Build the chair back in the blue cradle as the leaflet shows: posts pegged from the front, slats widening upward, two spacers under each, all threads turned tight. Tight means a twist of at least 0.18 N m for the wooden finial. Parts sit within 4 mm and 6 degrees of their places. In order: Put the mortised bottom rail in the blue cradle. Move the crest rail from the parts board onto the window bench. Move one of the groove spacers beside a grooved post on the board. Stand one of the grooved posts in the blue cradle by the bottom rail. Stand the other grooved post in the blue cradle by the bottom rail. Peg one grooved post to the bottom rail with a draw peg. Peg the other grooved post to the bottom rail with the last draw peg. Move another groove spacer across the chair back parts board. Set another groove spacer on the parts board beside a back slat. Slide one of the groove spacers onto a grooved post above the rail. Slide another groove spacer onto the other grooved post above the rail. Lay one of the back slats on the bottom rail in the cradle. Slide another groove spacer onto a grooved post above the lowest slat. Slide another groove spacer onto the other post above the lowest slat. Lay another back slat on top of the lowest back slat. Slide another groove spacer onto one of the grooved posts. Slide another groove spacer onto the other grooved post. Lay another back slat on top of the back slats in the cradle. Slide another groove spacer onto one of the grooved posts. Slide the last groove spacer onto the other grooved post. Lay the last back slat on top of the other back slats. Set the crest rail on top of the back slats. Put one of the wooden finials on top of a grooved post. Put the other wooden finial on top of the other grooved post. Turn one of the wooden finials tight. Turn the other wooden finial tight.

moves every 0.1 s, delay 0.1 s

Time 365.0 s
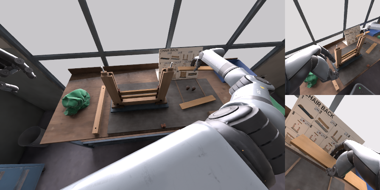C555 R611636416500600502493498600038t516518623i526573625m506573624r486543556e601571304 L417547293546588488491490401018t517478624i526429625m506456575r487460567e376568214 E476555

hold
hold
hold
R495490498498500499500
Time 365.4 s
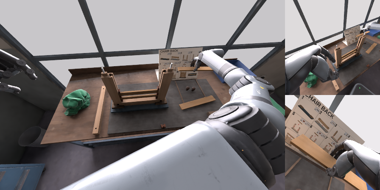C555 R610637416500600502493498600038t516518623i526573625m506573624r486543556e601571304 L417547293546588487491490401018t517478624i526429625m506456575r487460567e376568214 E476555

R489481495497499498500
R481469492496497496500 L499499499
R476461489495496495500
R471455487495496495500t503522496
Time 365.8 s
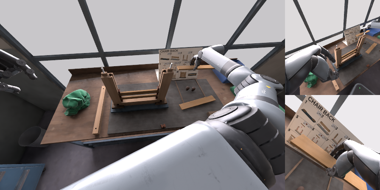C555 R606630414503600498492502600038t516518623i526573625m506573624r486543556e604567302 L417547292546588487491490401018t517478624i526429625m506456575r487460567e376568214 E476555

R469455486494496495500
R468456486495497494500
R467456486496497493500
R466457485497497492500
